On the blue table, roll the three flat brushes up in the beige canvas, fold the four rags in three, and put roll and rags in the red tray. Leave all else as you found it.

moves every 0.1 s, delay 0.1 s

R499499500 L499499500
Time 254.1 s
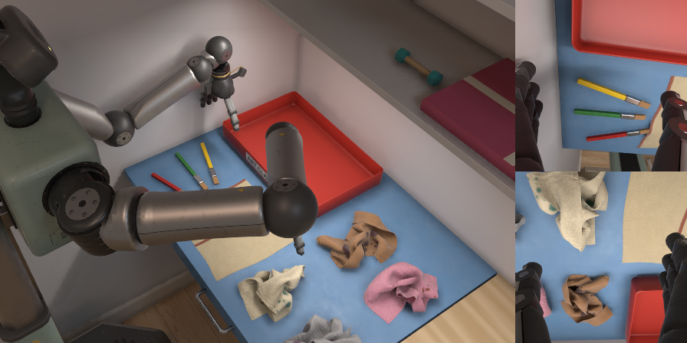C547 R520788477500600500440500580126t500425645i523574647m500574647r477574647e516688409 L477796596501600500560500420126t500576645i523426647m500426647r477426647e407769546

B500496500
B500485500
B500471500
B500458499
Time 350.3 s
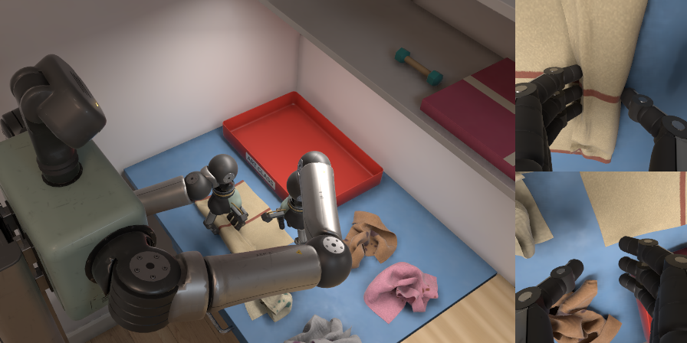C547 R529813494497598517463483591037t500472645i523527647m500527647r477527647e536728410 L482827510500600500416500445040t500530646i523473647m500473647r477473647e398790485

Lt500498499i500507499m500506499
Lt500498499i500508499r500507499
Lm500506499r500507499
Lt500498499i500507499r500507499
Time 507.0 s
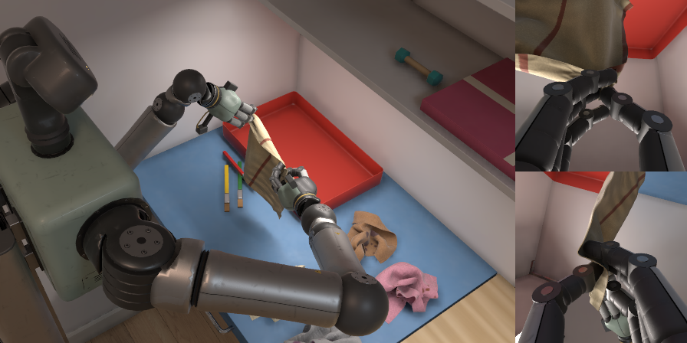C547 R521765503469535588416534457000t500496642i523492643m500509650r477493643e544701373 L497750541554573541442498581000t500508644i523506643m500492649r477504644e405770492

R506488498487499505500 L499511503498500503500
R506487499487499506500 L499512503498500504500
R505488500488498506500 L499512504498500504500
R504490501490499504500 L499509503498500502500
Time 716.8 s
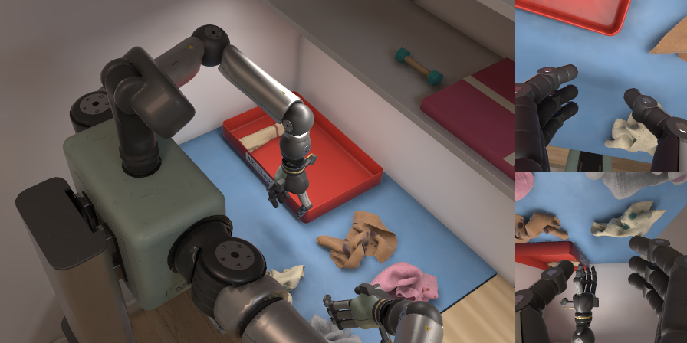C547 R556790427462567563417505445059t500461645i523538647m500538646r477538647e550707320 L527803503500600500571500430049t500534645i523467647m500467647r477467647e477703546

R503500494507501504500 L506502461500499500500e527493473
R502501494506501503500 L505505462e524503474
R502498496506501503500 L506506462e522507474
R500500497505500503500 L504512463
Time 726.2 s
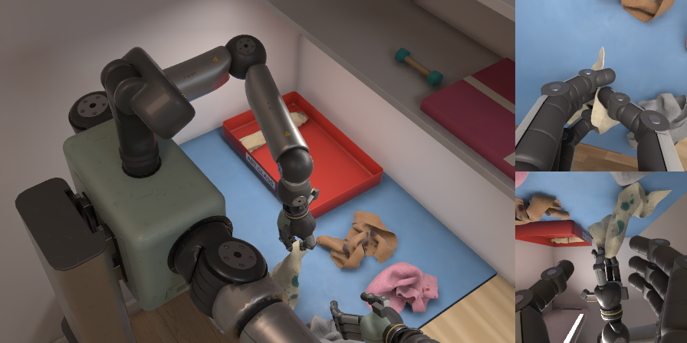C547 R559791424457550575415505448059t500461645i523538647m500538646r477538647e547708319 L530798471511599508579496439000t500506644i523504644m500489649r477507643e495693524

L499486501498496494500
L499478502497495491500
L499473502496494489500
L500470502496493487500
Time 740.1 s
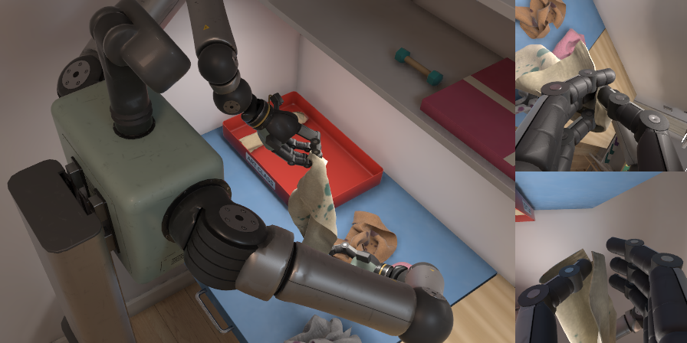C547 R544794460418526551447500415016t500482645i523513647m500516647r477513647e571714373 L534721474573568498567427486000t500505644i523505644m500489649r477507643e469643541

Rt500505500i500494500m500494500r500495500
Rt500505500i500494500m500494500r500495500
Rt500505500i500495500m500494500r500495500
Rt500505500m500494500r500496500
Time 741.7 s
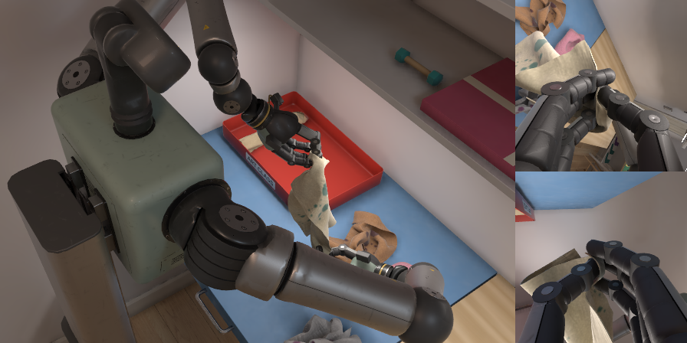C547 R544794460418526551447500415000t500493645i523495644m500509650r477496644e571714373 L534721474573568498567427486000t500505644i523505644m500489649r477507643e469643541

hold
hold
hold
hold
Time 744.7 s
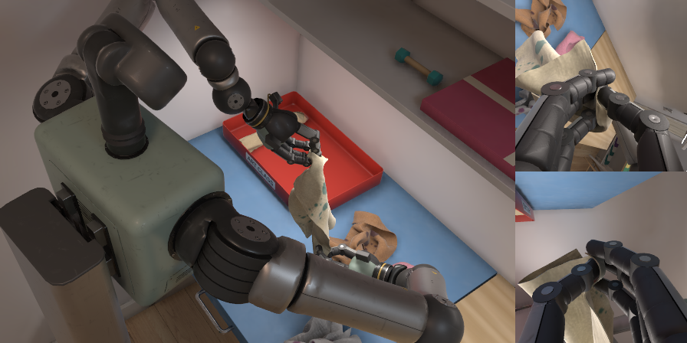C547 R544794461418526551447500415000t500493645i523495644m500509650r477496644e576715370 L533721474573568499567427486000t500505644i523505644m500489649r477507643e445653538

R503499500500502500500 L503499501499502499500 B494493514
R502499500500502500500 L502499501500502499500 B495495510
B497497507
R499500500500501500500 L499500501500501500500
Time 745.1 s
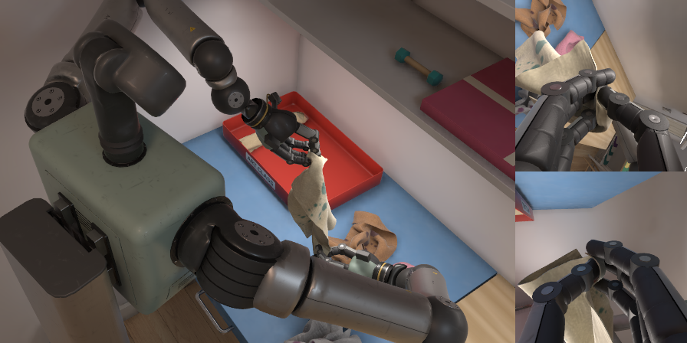C547 R544794461418526551448500415000t500493645i523495644m500509650r477496644e577716370 L533721474574568499567427487000t500505644i523505644m500489649r477507643e439655535

hold
R499499500
hold
hold
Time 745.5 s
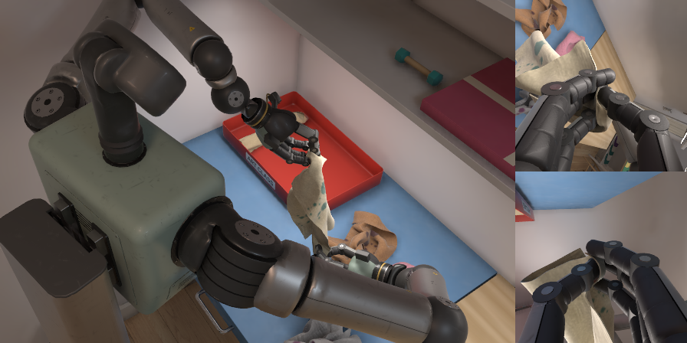C547 R544794461418526551447500415000t500493645i523495644m500509650r477496644e577716369 L533721475574568499567427487000t500505644i523505644m500489649r477507643e439655536

hold
hold
hold
hold
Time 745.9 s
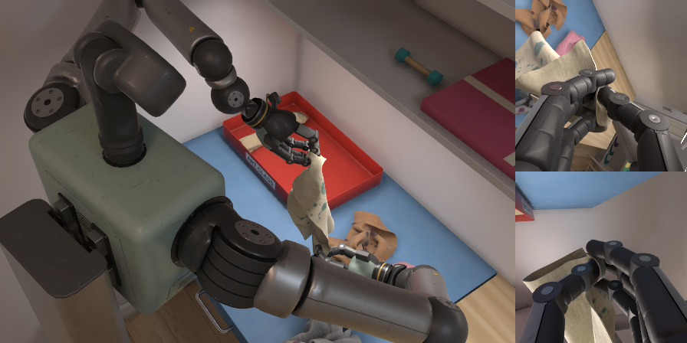C547 R544794461418526551447500415000t500493645i523495644m500509650r477496644e577716369 L533721474574568499567427487000t500505644i523505644m500489649r477507643e439655536

R501495498499503499500 L496502504498499500500
R504489496497506497500 L494505507497498499500
R506483493496509495500 L492509510495497499500
R508479492495511494500 L490511513494496499500
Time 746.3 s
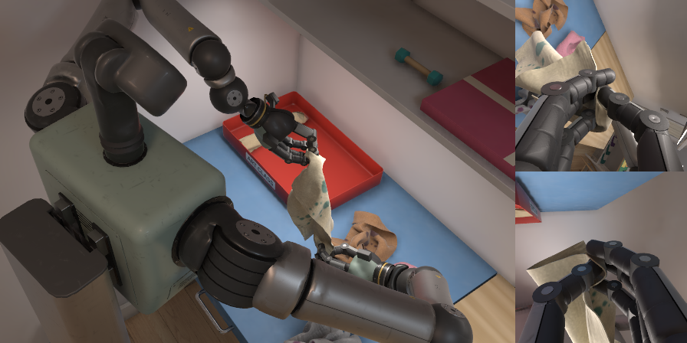C547 R546790460424531557440500420000t500494645i523495644m500509650r477494644e577712361 L532723477574567498567426492000t500505644i523505644m500489649r477507643e435659538

R509478492495512493500 L489512514493496499500
R508478493495513493500 L490512514493496499500
R507479495495513494500 L491513513493495499500
R506480496495512494500 L491513511493495499500
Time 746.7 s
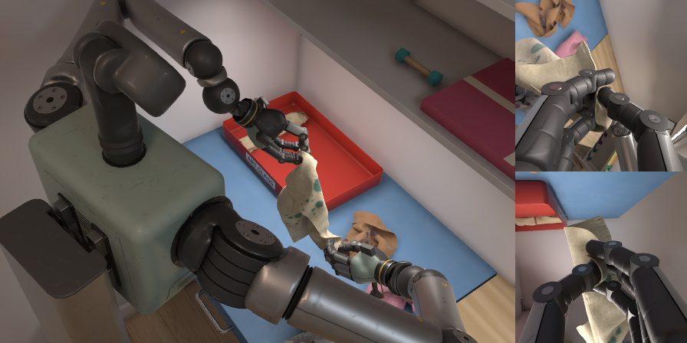C547 R551781457439542567426501433000t500494644i523494644m500509650r477494643e576704346 L528729483575566496566425504000t500505644i523505644m500489649r477507643e425668542

R505481498495512494500 L492513510493495499500
R504481500495511493500 L493512509492495499500
R502482501497508491500 L493511508490494499500
R502483503498505488500 L493511508488493500500
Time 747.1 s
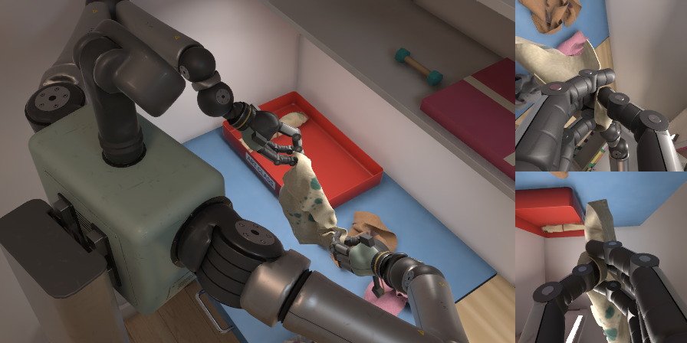C547 R553774457456553573417506445000t500495644i523494644m500510650r477494643e573697337 L525734487577564494564425519000t500505644i523505644m500489649r477507643e416676544

R501484503498503487500 L493512507487493500500
R501484503498503488500 L493511506487493500500
R501485503498503488500 L493511506487492500500
R501485504498503488500 L494511505487492500500
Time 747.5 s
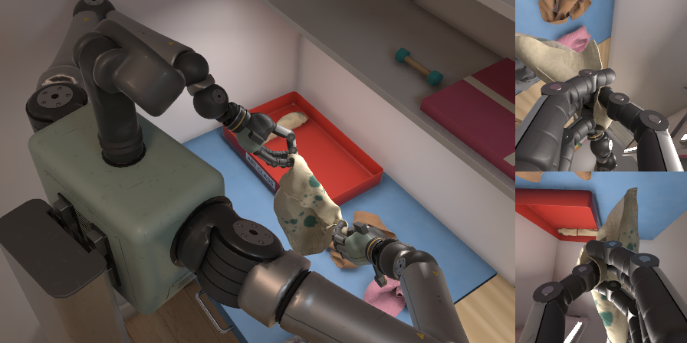C547 R555767458471562573416520449000t500495644i523494644m500510650r477494643e572693335 L523739490578562490560431541000t500505644i523505644m500489649r477507643e408683544

R500486504498503488500 L494511505487493501500
R500486504499503487500 L494511505487493501500e486508499
R500486504498503487500 L494511504487492500500
R500486504498503488500 L494512504487492500500
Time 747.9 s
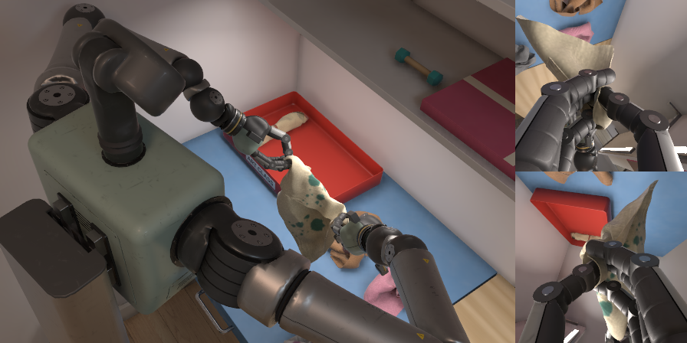C547 R556762460486568572419535452000t500495644i523494644m500510650r477494643e573692335 L521744492578561487555442560000t500505644i523505644m500489649r477507643e402688544

R500486504498503488500 L494512503487493500500
R500486504498503488500 L495512503487493500500
R499486504498503488500 L496513503487492500500
R499486504498503488500 L496513503487492500500
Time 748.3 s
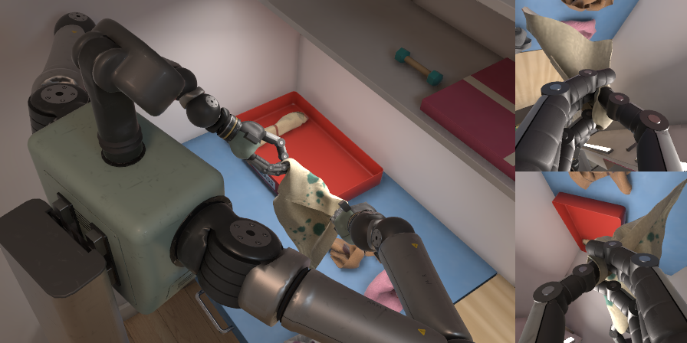C547 R556756462502570571425548455000t500495644i523494644m500510650r477494643e575691338 L520750493580558484547456576000t500505644i523505644m500489649r477507643e396693542

R499485505497504488500 L495514502488493500500
R499486506496506488500 L495514502489495500500
R498486507495507488500e517498546 L496515502489495499500
R497485508495507488500e518493558 L496516502489495499500
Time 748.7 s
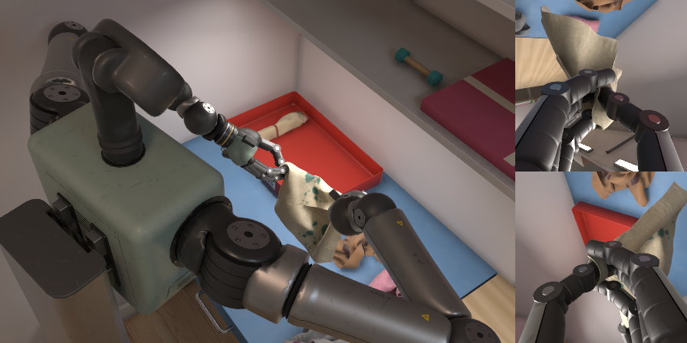C547 R557750464520572567431559458000t500495644i523494644m500510650r477494643e580692351 L518756494582554481539470587000t500504644i523505644m500489649r477507643e392698541

R497485509494508488500 L496517502490496499500
R495485511494508488500e513476588 L496516501490496499500
R492486512496505491500e505455579 L496513501492497499500
R495490507497504493500e494435563 L497511500494498500500
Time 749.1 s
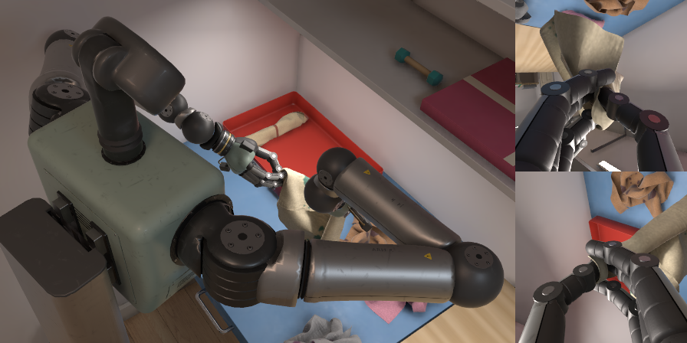C547 R555743469538571560438567460000t500495644i523494644m500510650r477494643e584680383 L517763495584550479534483592000t500504644i523505644m500489649r477507643e390702539

R498493502496505494500e486433553 L497510499495498500500
R499490503496505494500e477439552 L498506499495497499500
R498490506496506492500e464439560 L497512498494497500500
R497487509495507490500e450438566 L498515499492497500500
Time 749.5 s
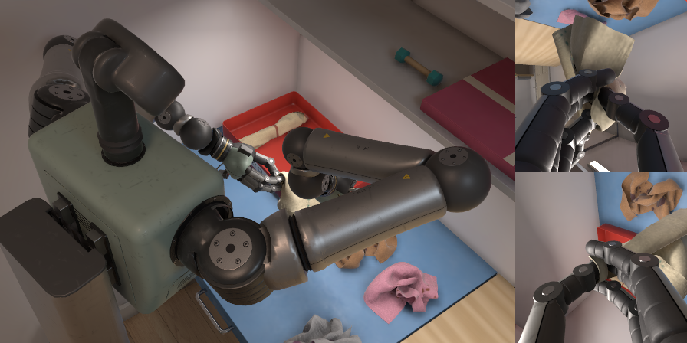C547 R555740471550568553442572461000t500496644i523494644m500510650r477494643e573652407 L517768495585548477530491595000t500504644i523505644m500489649r477507643e389705538

R496487510495506491500e448452554 L498515501492497499500
R495490508496505493500e459470537 L497512500494497499500
R497494503498503495500e475486522 L498507498496498500500
Re491496508
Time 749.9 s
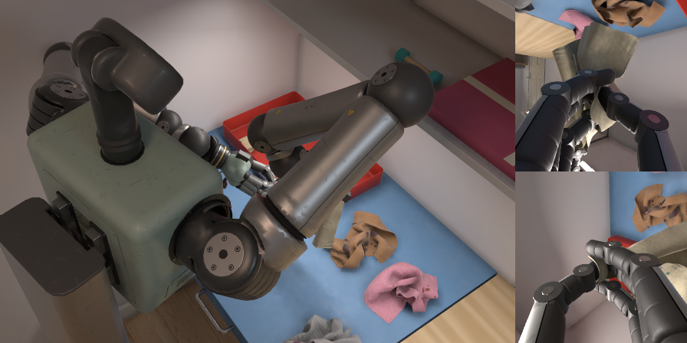C547 R554735475562564546449577461000t500496644i523494644m500510650r477494643e555637424 L515773496586545476527500596000t500504644i523505644m500489649r477507643e388709537

R501499497500501500500
R501500497
hold
hold
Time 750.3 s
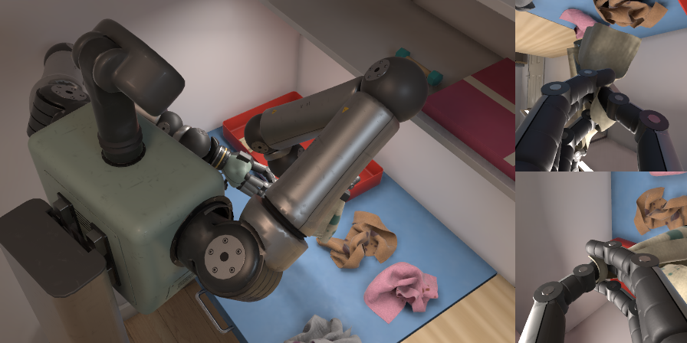C547 R555735474562564545448577462000t500496644i523494644m500510650r477494643e555637424 L516773495586545476527500596000t500504644i523505644m500489649r477507643e388709537

hold
L499501499t500488494r500499500
L499502498t500499498i500490502m500506497r500489503
L498503498t500520502i500476504m500487499r500472505
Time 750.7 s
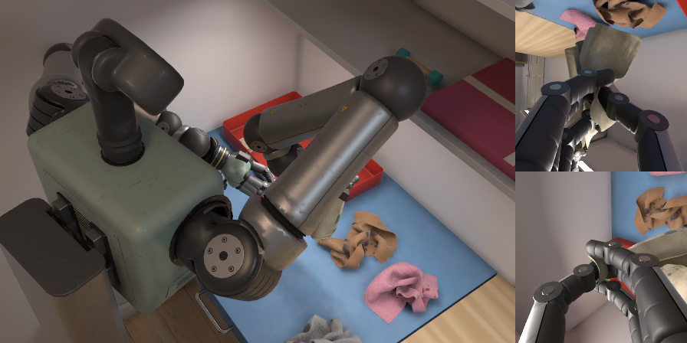C547 R554735475562564545448577462000t500496644i523494644m500510650r477494643e555637424 L516773495586545476527500596000t500504644i523503644m500489649r477504644e388709537

L496504499t500531502i500465503m500475498r500462504
L495504499t500533501i500473501r500471501
L496504499i500478499m500483498r500478499
L496504499t500512499m500492499
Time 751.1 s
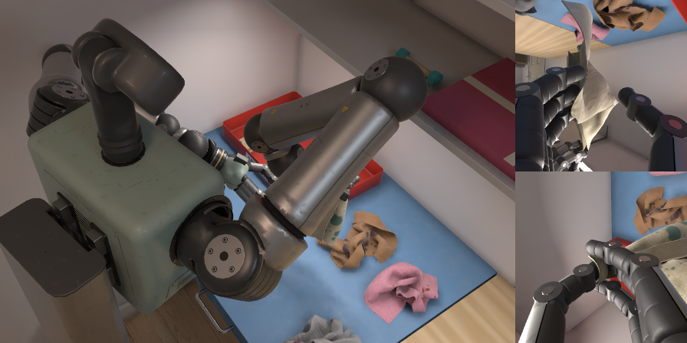C547 R554735475562564545448577462000t500496644i523494644m500510650r477494643e555637424 L514775495586545476527500596052t500535646i523469647m500466647r477468647e387709537

L496505499
L496505499i500497500
L496504499
L496504498
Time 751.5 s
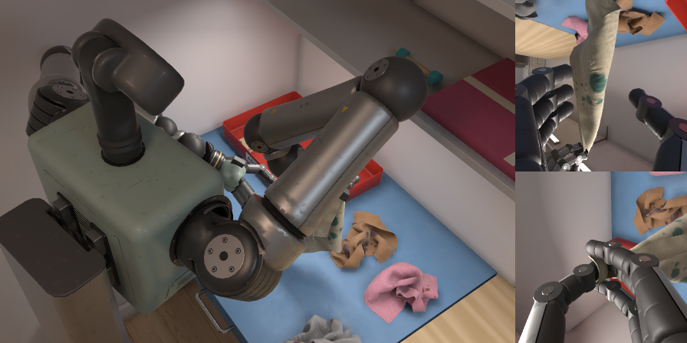C547 R554735475562564545448577462000t500496644i523494644m500510650r477494643e555637424 L512778495586545476527500596060t500540645i523462646m500462647r477462647e386710536

L496504498
L496504499
L496504499
L497503499
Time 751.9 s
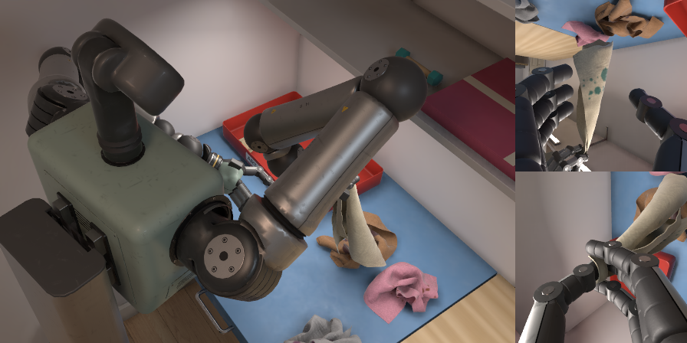C547 R554735475562564545448577462000t500496644i523494644m500510650r477494643e555637424 L511780495586545476526500596060t500540645i523462646m500462647r477462647e385711535

L498502499
hold
hold
L500499498
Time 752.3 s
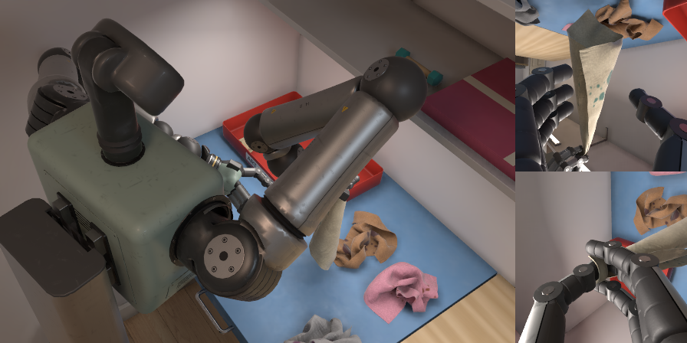C547 R554735475562564545448577462000t500496644i523494644m500510650r477494643e555637424 L510781495586545476526500596060t500540645i523462646m500462647r477462647e385711535

hold
hold
hold
hold
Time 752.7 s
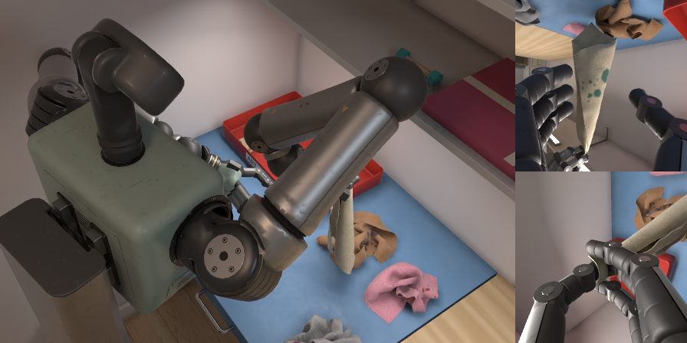C547 R554735475562564545448577462000t500496644i523494644m500510650r477494643e555637424 L510781495586545476526500596060t500540645i523462646m500462647r477462647e385711535

hold
hold
hold
hold
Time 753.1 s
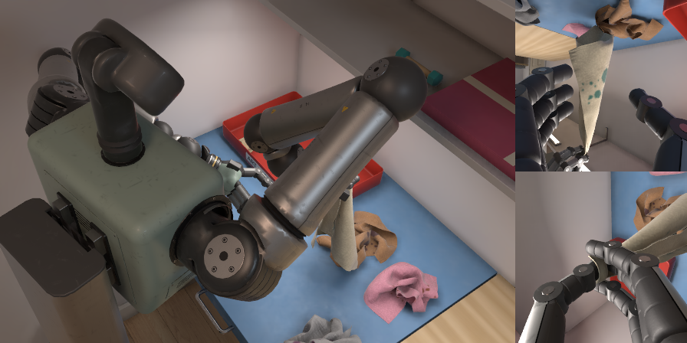C547 R554735475562564545448577462000t500496644i523494644m500510650r477494643e555637424 L510781495586545476526500596060t500540645i523462646m500462647r477462647e385711535

L501499498
L501499497
hold
hold
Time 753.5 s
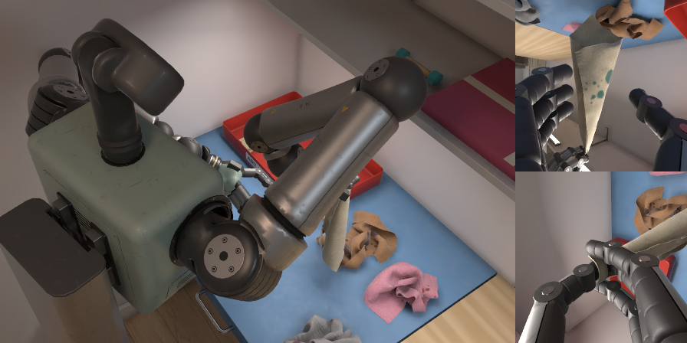C547 R554735475562564545448577462000t500496644i523494644m500510650r477494643e555637424 L510781495586545476526500596060t500540645i523462646m500462647r477462647e385711535

hold
hold
hold
hold
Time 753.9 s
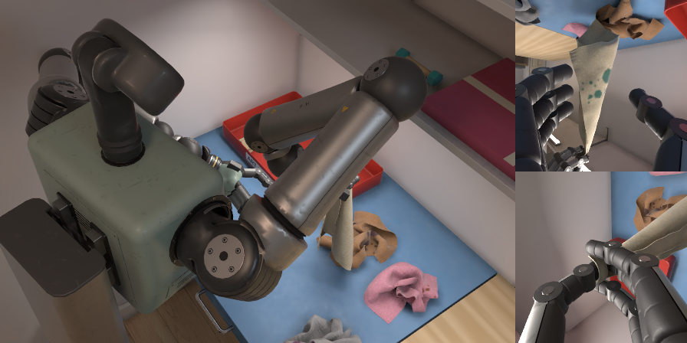C547 R554735475562564545448577462000t500496644i523494644m500510650r477494643e555637424 L510781495586545476526500596060t500540645i523462646m500462647r477462647e385711535

hold
hold
hold
hold
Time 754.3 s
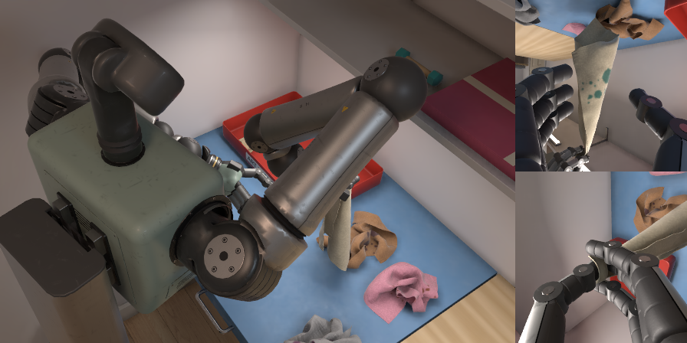C547 R554735475562564545448577462000t500496644i523494644m500510650r477494643e555637424 L510781495586545476526500596060t500540645i523462646m500462647r477462647e385711535

hold
hold
hold
hold
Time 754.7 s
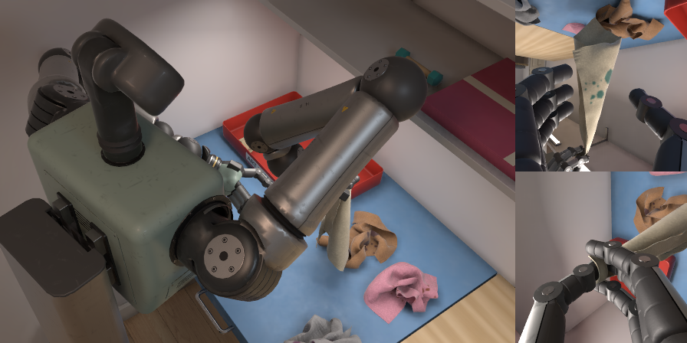C547 R554735475562564545448577462000t500496644i523494644m500510650r477494643e555637424 L510781495586545476526500596060t500540645i523462646m500462647r477462647e385711535

hold
hold
hold
hold
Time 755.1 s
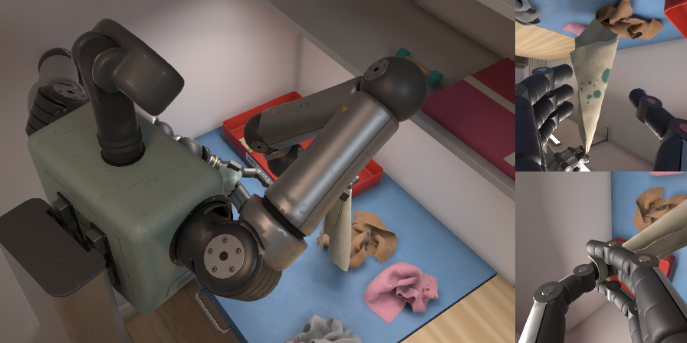C547 R554735475562564545448577462000t500496644i523494644m500510650r477494643e555637424 L510781495586545476526500596060t500540645i523462646m500462647r477462647e385711535

hold
hold
hold
hold
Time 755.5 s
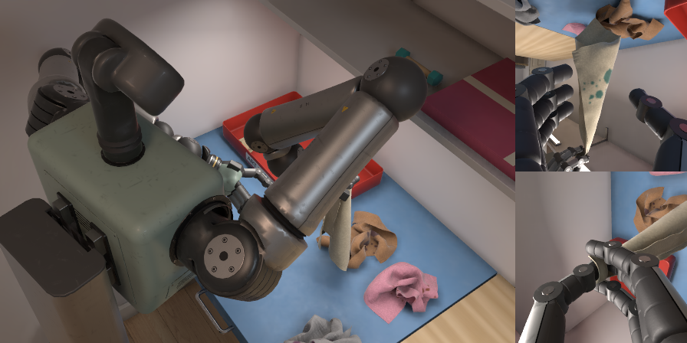C547 R554735475562564545448577462000t500496644i523494644m500510650r477494643e555637424 L510781495586545476526500596060t500540645i523462646m500462647r477462647e385711535

hold
hold
hold
hold
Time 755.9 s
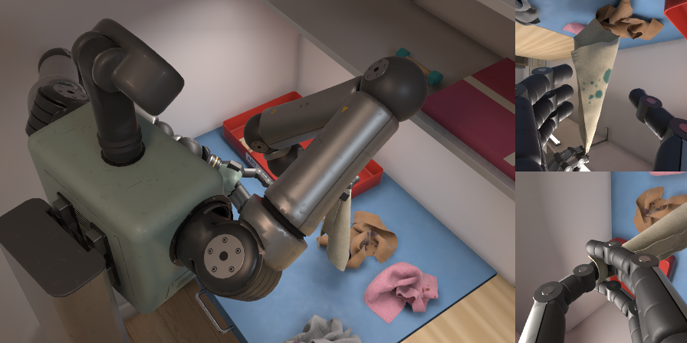C547 R554735475562564545448577462000t500496644i523494644m500510650r477494643e555637424 L510781495586545476526500596060t500540645i523462646m500462647r477462647e385711535

hold
hold
hold
hold
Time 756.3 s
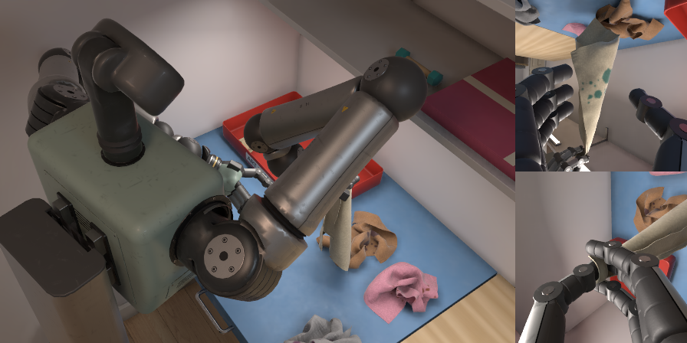C547 R554735475562564545448577462000t500496644i523494644m500510650r477494643e555637424 L510781495586545476526500596060t500540645i523462646m500462647r477462647e385711535

hold
hold
hold
hold
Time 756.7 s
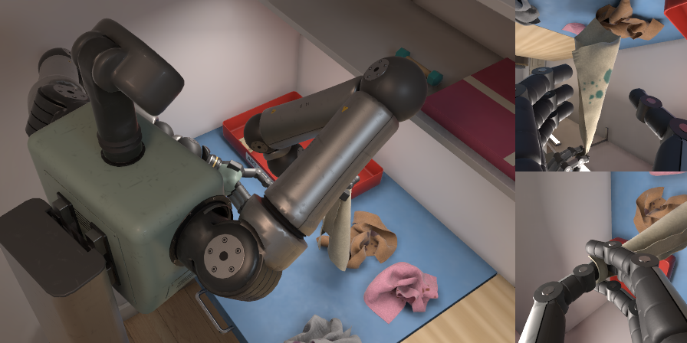C547 R554735475562564545448577462000t500496644i523494644m500510650r477494643e555637424 L510781495586545476526500596060t500540645i523462646m500462647r477462647e385711535

hold
hold
hold
hold
hold
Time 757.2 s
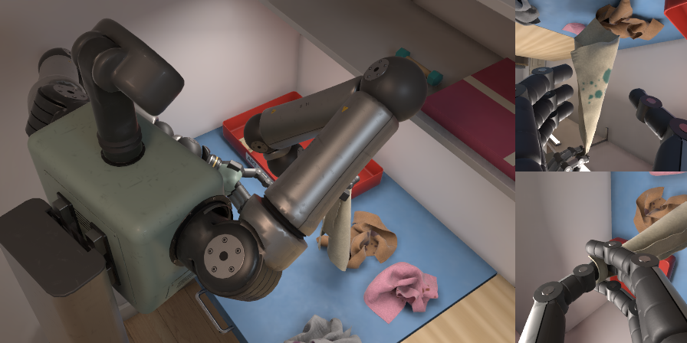C547 R554735475562564545448577462000t500496644i523494644m500510650r477494643e555637424 L510781495586545476526500596060t500540645i523462646m500462647r477462647e385711535

hold
hold
hold
R499499498500502500500e496497503 L500500496500499500500t500499500i500501500m500501500r500501500
R500499497500505500500e488493508 L500501493500498499500t500495500i500504500m500505500r500505500
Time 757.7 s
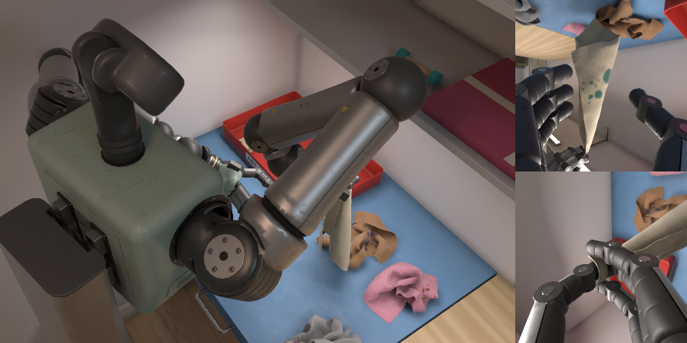C547 R554735475562564545448576462000t500496644i523494644m500510650r477494643e554636425 L510781495586545476526500596060t500540645i523462646m500462647r477462647e385711535

R500499496500508500500e481489511 L500501490500496498500i500505500
R500499495500510500500e476487513 L499502488500495498500t500498500i500501500m500501500r500501500e505508498
R500499494500511500500e473487513 L500502487500495498500t500493499i500504500m500503500r500503500e506509498
R500498495500511500500e474488511 L501502487501495498500t500499500i500501500m500501500r500501500
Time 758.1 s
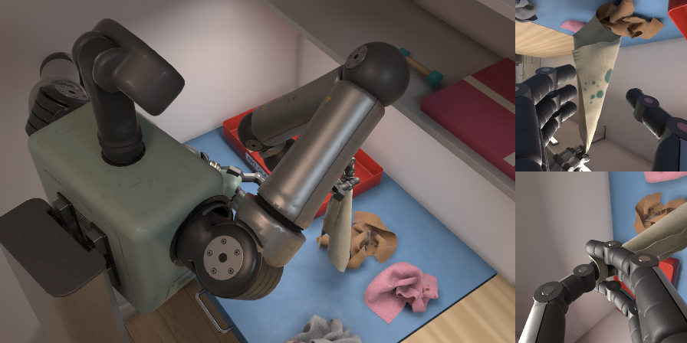C547 R555735473567564537444577469000t500496644i523494644m500510650r477494643e543630430 L510781491588543481521500598053t500536645i523466646m500466647r477465647e387715534

R501498495500511500500e474489510 L502503486500495498500t500493499i500504500m500504500r500504500
R501499494500511500500e475490509 L503502487500495498500t500501500i500500501m500500499r500501500
R501499494500511500500e475491509 L503502487500495499500i500499500m500499500
R500499495500511500500e476492508 L503502487500495499500i500499500m500499500
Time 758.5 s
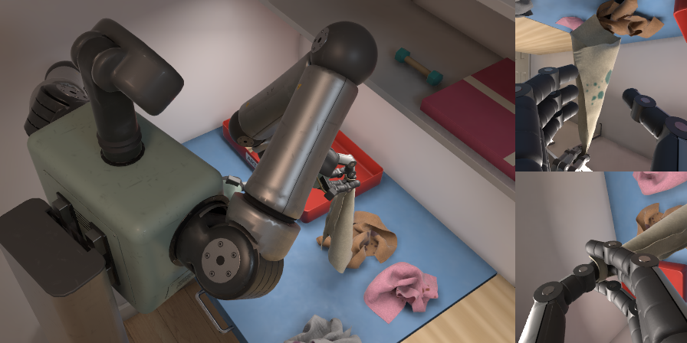C547 R555735471573564525440577479000t500496644i523494644m500510650r477494643e531626434 L512783486591541488513500599047t500533645i523468647m500468646r477468647e389721532

R501498495500512500500e478494506 L504501487500495498500
R501498495500512500500e486498505 L504502487500495498500
R501498495500511500500e494502505 L505502488500495498500
R501499495500511500500e498504506 L506502488500495498500
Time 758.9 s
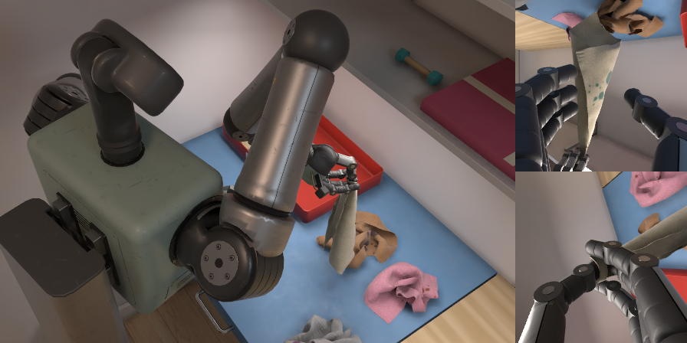C547 R556734470576564512437577490000t500496644i523494644m500510650r477494643e525624436 L513784481592538495506500600050t500534645i523467647m500467646r477468647e392728529

R502499495500511500500e498504505 L506502488501495498500
R501499495500511500500 L506502488501495498500
R501499494500511500500 L506502488500495498500
R501499495500511500500 L507502488500495498500
